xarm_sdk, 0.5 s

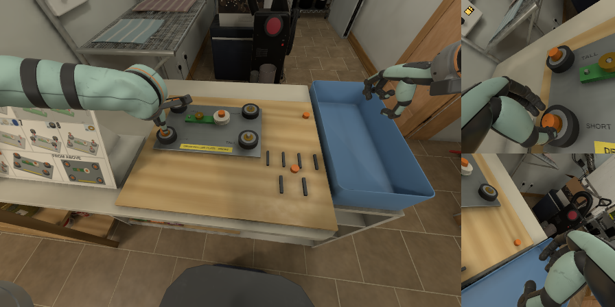R 527 -253 184, 0 0 -100, 94 34 0, 22, tips 13 16 90, 14 63 91, 5 37 62. L 520 260 82, 0 0 -100, -77 -64 0, 27, tips 13 -19 105, 17 -58 105, 3 -59 105. Base. Head 7 42. Camera 194 10 446, 56 9 -82, 12 -99 -3
right.set_servo_cartesian([526.9, -253.1, 184.3, 180.0, -0.1, 109.8])
right.set_gripper_position(228)
right.move_thumb(13.3, 15.6, 90.5)
right.move_index(13.8, 63.0, 91.4)
right.move_middle(5.1, 36.6, 62.4)
left.set_servo_cartesian([519.6, 259.9, 82.1, 179.8, 0.0, -50.0])
left.set_gripper_position(286)
left.move_thumb(12.8, -19.2, 104.7)
left.move_index(17.4, -58.5, 104.9)
left.move_middle(3.4, -59.4, 105.0)
base.move(0.0, 0.0, 0.0)
head.move(7.3, 41.8)

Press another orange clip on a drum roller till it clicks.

right.set_servo_cartesian([527.2, -253.0, 184.1, 179.9, -0.2, 109.8])
right.set_gripper_position(227)
right.move_thumb(13.3, 15.9, 90.5)
right.move_index(13.9, 63.1, 91.4)
right.move_middle(5.1, 36.7, 62.0)
left.set_servo_cartesian([520.8, 259.5, 83.1, 179.8, 0.0, -50.0])
left.set_gripper_position(181)
left.move_thumb(12.8, -24.9, 104.6)
left.move_index(17.4, -55.4, 104.9)
left.move_middle(3.4, -54.7, 105.0)
